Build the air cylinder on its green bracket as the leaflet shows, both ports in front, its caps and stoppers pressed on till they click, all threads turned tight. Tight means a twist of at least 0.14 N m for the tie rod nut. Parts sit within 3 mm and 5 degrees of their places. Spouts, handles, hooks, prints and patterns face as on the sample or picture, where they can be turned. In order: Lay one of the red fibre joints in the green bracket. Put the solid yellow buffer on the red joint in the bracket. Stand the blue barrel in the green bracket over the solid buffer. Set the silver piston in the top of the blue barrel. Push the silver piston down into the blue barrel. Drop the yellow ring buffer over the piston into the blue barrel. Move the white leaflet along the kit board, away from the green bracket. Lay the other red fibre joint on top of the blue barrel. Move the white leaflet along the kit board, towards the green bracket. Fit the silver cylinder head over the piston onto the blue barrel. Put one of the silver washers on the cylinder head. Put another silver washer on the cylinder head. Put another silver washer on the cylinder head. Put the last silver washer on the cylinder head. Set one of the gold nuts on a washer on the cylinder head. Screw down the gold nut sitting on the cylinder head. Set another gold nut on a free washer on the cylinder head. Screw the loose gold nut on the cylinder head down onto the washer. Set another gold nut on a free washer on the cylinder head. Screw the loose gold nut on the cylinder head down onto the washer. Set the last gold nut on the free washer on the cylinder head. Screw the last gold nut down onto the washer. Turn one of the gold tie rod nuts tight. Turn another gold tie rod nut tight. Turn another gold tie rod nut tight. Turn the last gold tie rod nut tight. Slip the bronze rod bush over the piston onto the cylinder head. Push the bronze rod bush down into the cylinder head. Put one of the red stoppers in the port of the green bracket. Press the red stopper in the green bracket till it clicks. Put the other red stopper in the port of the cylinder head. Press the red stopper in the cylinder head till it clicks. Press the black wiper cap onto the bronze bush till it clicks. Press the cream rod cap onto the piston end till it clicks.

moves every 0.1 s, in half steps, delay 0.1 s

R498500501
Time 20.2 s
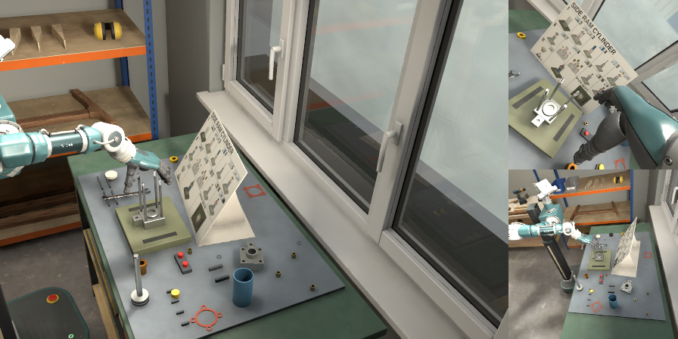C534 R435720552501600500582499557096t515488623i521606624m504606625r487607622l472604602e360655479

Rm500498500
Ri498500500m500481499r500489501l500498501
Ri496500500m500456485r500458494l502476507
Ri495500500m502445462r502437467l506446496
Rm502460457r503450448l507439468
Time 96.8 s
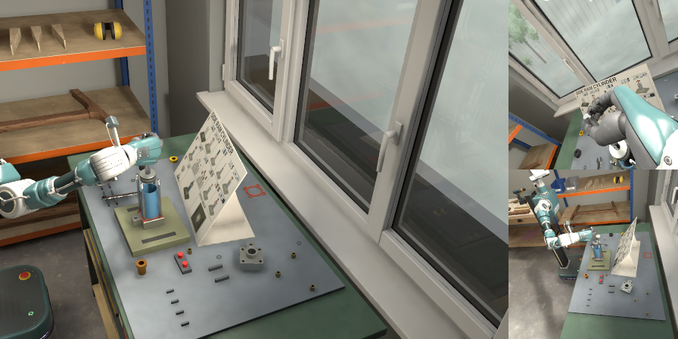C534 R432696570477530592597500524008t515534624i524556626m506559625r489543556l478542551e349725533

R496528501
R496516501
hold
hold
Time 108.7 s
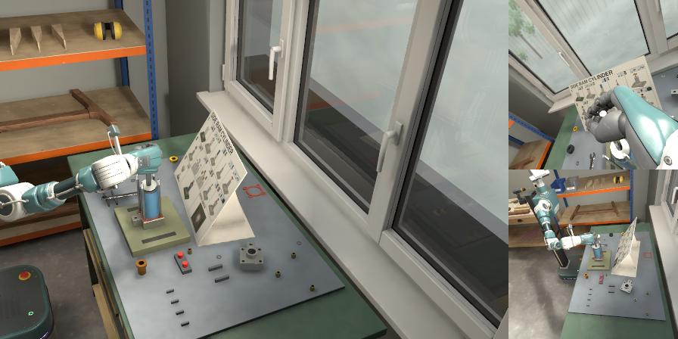C534 R432704572477536590597501524000t518544621i524552624m505549621r489543556l478542551e347727533

Rm500498500
R497498503t498496503i500498501m501504505r501497510l501497509
Rt498497503m501503504
Rt499499502m501501503
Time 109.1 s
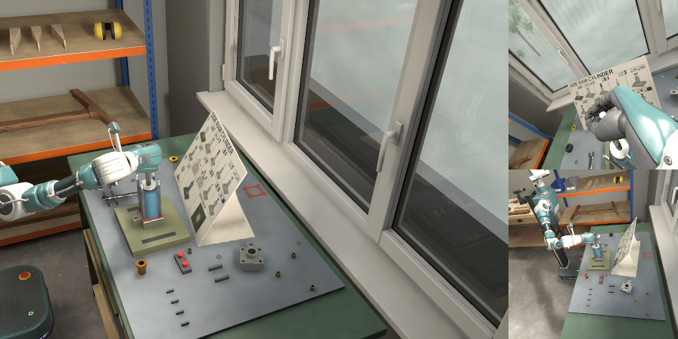C534 R432704573477537590597502524000t516541624i524552626m506552624r490540564l479539558e347726533

Ri500499500
Rt500496501i500505501m500505501
Rt500488500i502513500m500513500
R497498499t500484500i500517500m500517500
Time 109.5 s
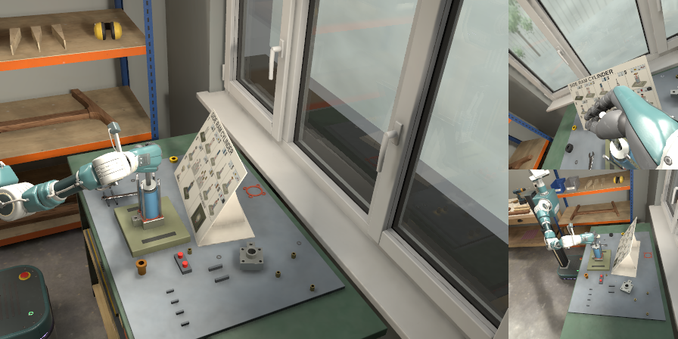C534 R432704573477537590597502524005t515537625i524556627m506557626r490540566l479539560e347726533

Ri500513499
R497498499502500499500i499507499
R497500499503500501500
R499502496505500502500
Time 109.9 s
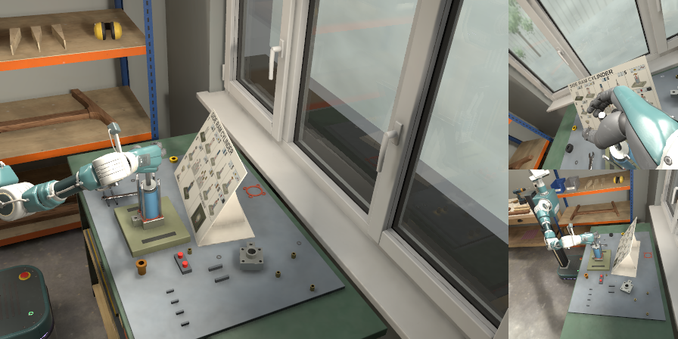C534 R432704572477536590597502524029t515525625i524569625m506569626r490540566l479539560e347726533

R501502491507500502500
R503502484510500503500
R504504482512500504500
R504504482515500505500
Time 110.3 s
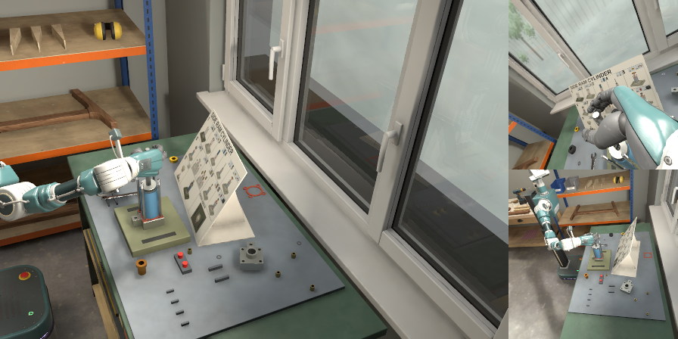C534 R433705569476529593597502524030t515525625i524569625m506569626r490540566l479539560e348727533

R505504483514500504500
R505502483512500504500
R502502489508500504500
hold
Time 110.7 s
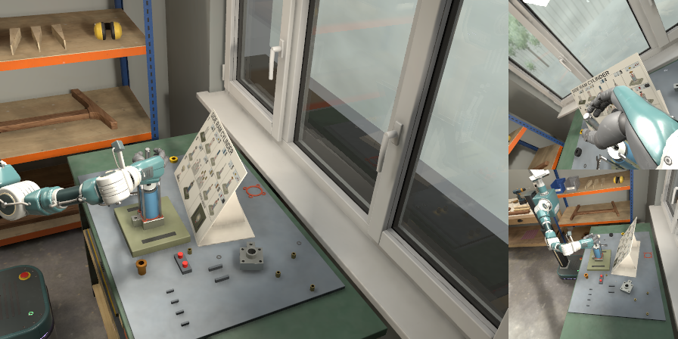C534 R435706566475520595597503525030t515525625i524569625m506569626r490540566l479539560e349726534

R497498499
hold
R496498501
Rt500506500i500496500m500496500
R494498500t500507500i500495500m500494500
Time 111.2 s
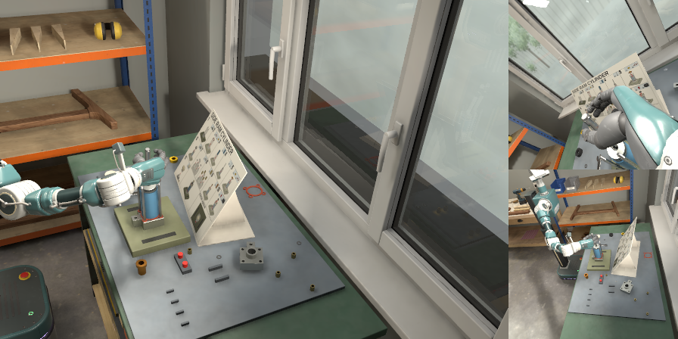C534 R435705565475520595597503525030t515525625i524569625m506569626r490540566l479539560e349726534

R493498498t500507500i500495500
R493496498t499506500i500495500m500494500
R495496498t499506500i500495500m500494500
Rt500506499i500495500m500494500
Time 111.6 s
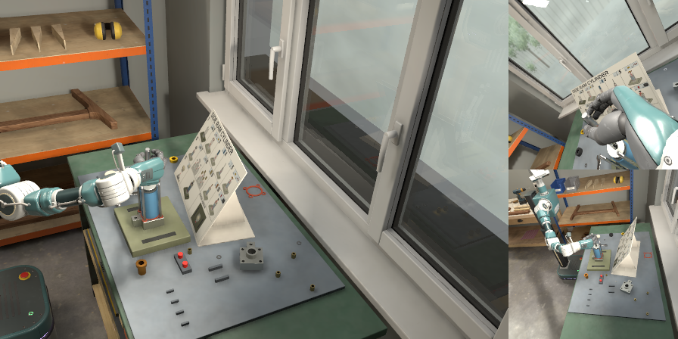C534 R434705565475520595597504525015t515533625i524563625m506562626r490540566l479539560e348726534

Rt500501499i500495500m500499499
hold
Rt501508498i499499499m500495498l500500499
Rt501507498m500496499r500500499
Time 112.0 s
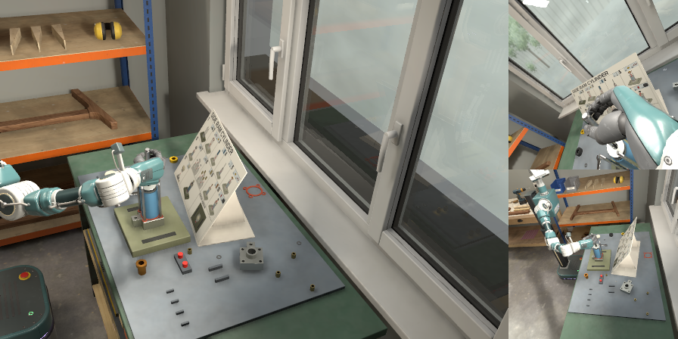C534 R434705565475520595597503525012t515533625i524559626m507561625r490540566l479539560e348726534

Rt500501500i500501500m500499500r500500499l501500500
Rt500498500m500501500r500500501l500500501
Rt500497500i501501500m500502500r500500501
Rt500497500i500502500m500503500
Rt500497500i500503500m500503500
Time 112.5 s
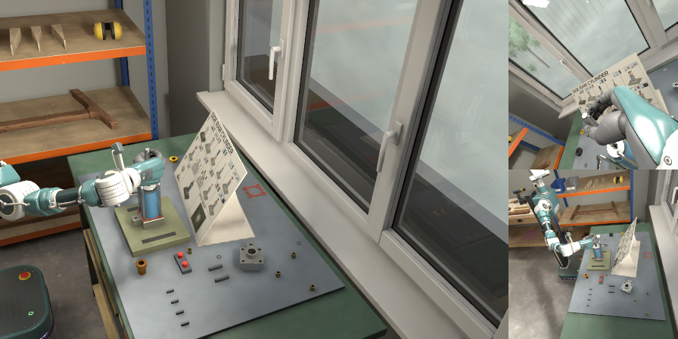C534 R434705565475520595597503525015t515531625i524561626m507562626r490540566l479539560e348726534

Rt500495500i500506500m500505500
Rt500497500i500504500m500503500
hold
Rm499499500
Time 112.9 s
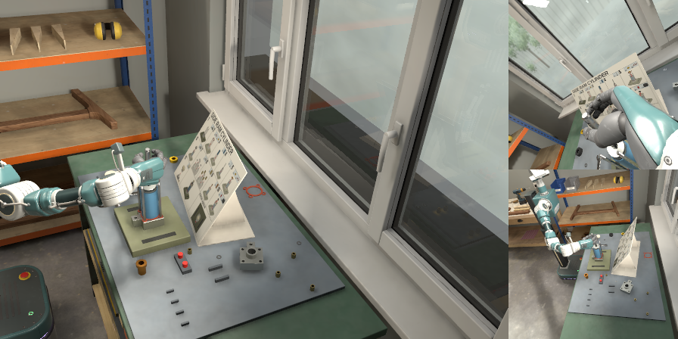C534 R434705565475520595597503525024t515527625i524566626m506566626r490540566l478539560e348726534

Rt500501500
hold
R497498499
R497498497
R497500497
R497500499
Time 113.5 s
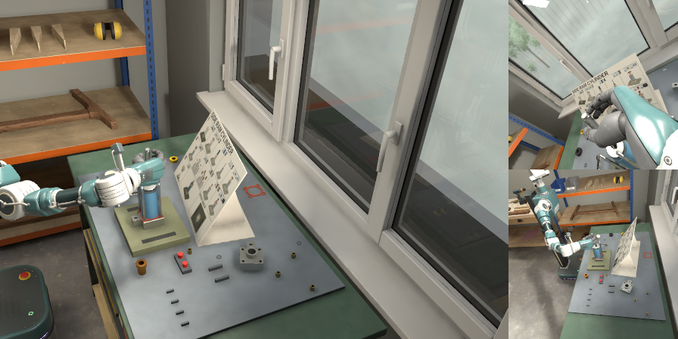C534 R434705564475520595597503525023t515528625i524566626m506566626r490540566l478539560e348726534

hold
hold
Rt500503500i500498500m500498500
Rt500507500i500494500m500494500
hold
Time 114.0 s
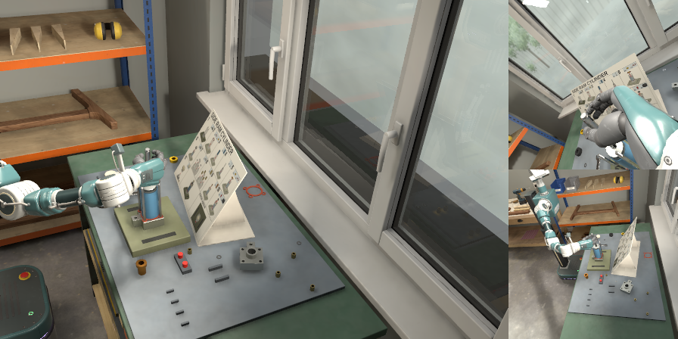C534 R435705564475520595597503525018t515531625i524564626m506564626r490540566l478539560e348726534

Rt500506499i500494499m500494499
Rt500502499i500496500m500498499
Rt501507498i499497499m500497498r500500499l500500499
Rt501513496i498495498m500494497r500500497l501500497
Rt502518494i498492497m500492497
Rr500500497l501501497
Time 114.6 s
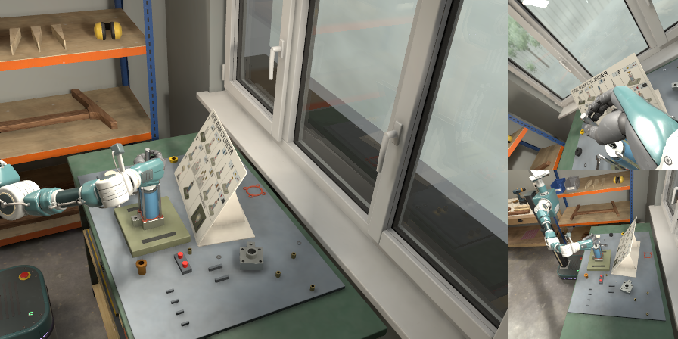C534 R435705564475520595597503525011t515534624i524560625m506560625r490540564l479539558e348726534

Rr500500497l501500497
hold
Rr500500497l500500498
hold
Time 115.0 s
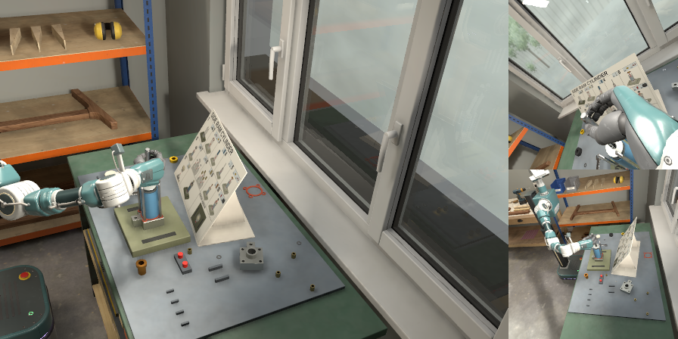C534 R435705564475520595597503525010t515534624i524560625m506559625r491540560l479540554e348726534

Rr500500497l500500498
R495496504497500499500
R493496511494500496500r499501498l500501498
R491494516492500494500
R491494518490500495500
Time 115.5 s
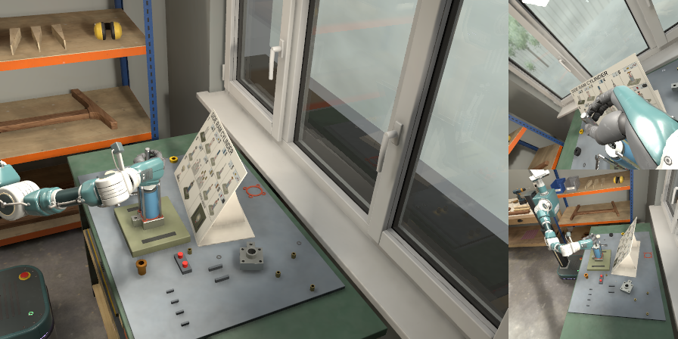C534 R434705565476523594597502524010t515534624i524560625m506559625r490540557l479540552e348726533

R491496516490500495500r500501499l500501499
R491496516490500495500
R491496516490500495500
R493496515490500495500r500502499
